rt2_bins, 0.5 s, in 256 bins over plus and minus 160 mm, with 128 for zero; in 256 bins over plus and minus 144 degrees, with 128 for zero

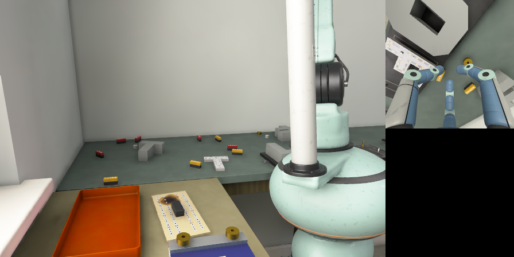R 103 -356 75, -1 0 -100, 90 -43 -1, 28, tips 0 -22 146, 20 11 145, -19 11 145. Base. Camera -327 775 381, 70 -67 -25, -70 -72 0

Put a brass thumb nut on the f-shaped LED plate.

0 161 132 114 128 128 155 195 128 123 129 132 130 130 124 131 130 128 128 128
